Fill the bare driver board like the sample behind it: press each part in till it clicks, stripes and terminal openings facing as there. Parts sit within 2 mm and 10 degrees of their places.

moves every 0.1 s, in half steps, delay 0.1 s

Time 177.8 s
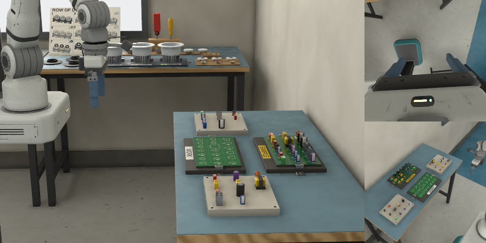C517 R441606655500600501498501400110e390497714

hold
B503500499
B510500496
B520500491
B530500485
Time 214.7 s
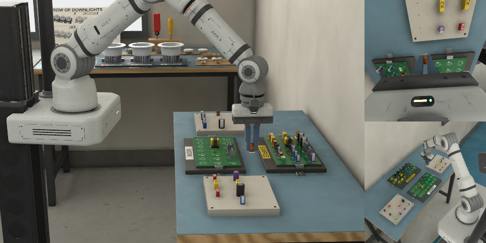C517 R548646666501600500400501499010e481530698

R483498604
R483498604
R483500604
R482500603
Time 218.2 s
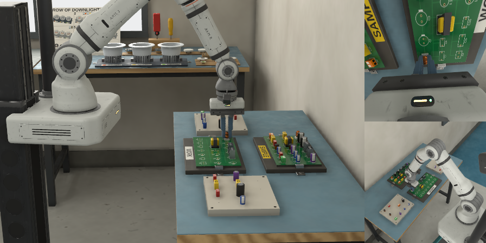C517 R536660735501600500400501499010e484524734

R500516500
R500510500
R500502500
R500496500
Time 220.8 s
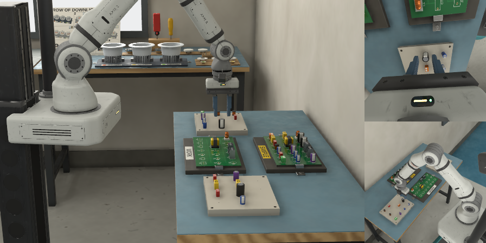C517 R534651766501600500400501498035e477519751

R499508504
R499504502
hold
hold
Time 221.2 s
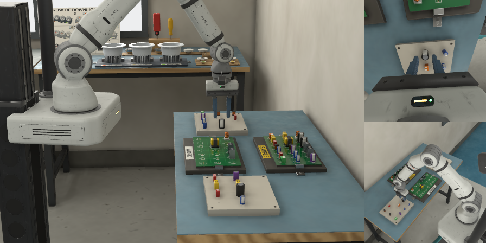C517 R534653768501600500400501499035e478520752

hold
R500514500
R500528500
R500536500
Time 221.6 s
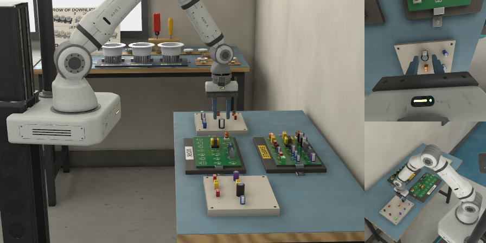C517 R533655768500600500400500498035e479521752

R500534500
R498526499
R500516500
hold
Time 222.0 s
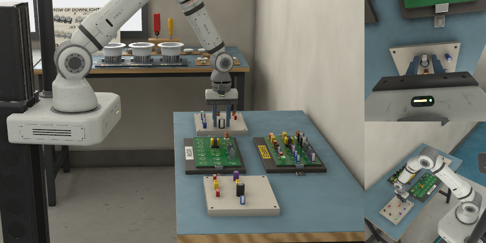C517 R533661768500600500400500499035e483525753

hold
R500500500500500500465
hold
hold
hold
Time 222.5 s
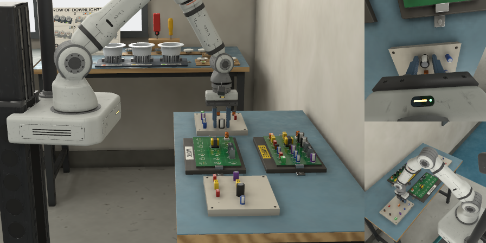C517 R533662768500600500400500499028e483526753

R500498500
hold
hold
hold
R500486500
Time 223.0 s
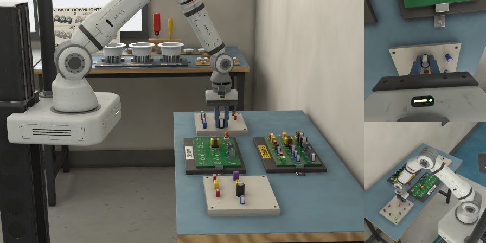C517 R534662768500600500400500499020e483526753

R500470500
R498450496
R499440492
R501442476
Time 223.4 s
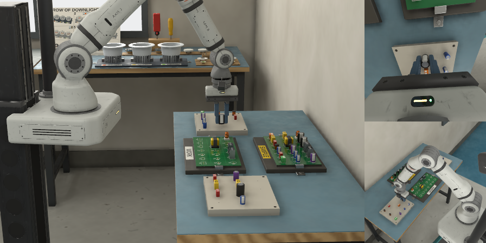C517 R534654767501600500400501498020e478520752

R502454457
R504474434
R504490416
R505500405
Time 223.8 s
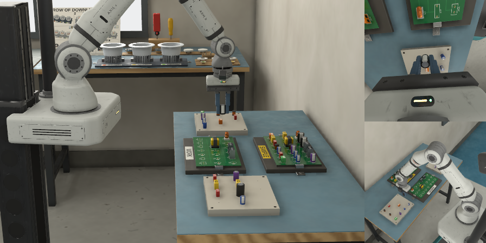C517 R534646757501600501400501498020e475516744

R504500399
R504500399
R504502404
R505512419
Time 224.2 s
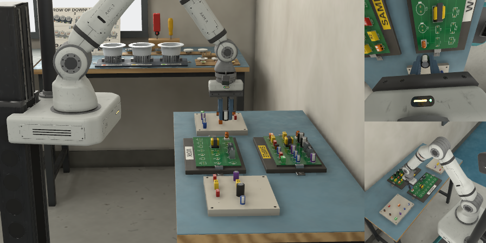C517 R535646738500600501400501499020e475516736

R503524438
R503536462
R501542481
R500540493
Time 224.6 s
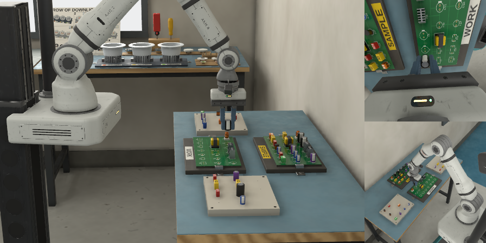C517 R536652724500600501400500498020e480520728

R501532498
R500520500
R499512502
hold
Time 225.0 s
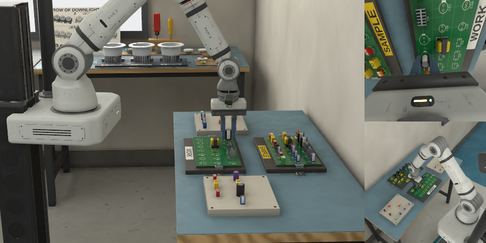C517 R536658724501600500400501498020e483523728

hold
R500500500
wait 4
R500502500
R500506500
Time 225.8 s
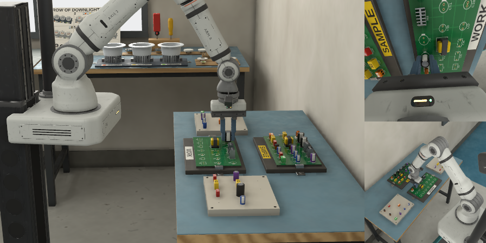C517 R536659724501600500400501499020e483523728

R500510500
hold
hold
hold
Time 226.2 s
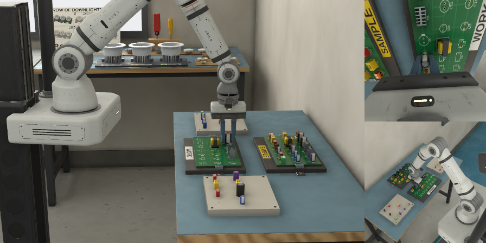C517 R536660724501600500400501499020e484524728

R500508500
R500514500
R500518500
R500520500
R500516500
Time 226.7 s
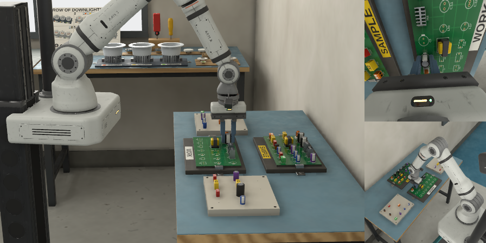C517 R536661724500600500400500499020e485525728

R500510500
R500502500
R500496500
R500494500
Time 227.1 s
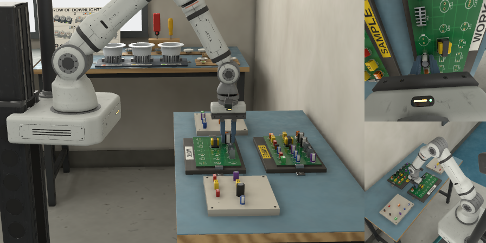C517 R536661724500600500400500499020e484524728

hold
hold
R500494500500500500510
R500494500500500500507
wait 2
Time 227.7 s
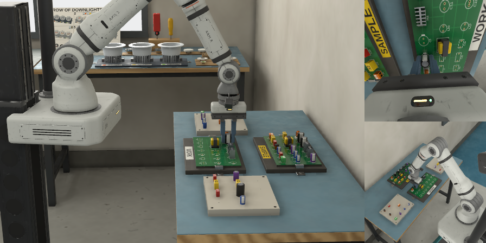C517 R536660724500600500400500499021e484524728

hold
hold
R498494499
R498480499
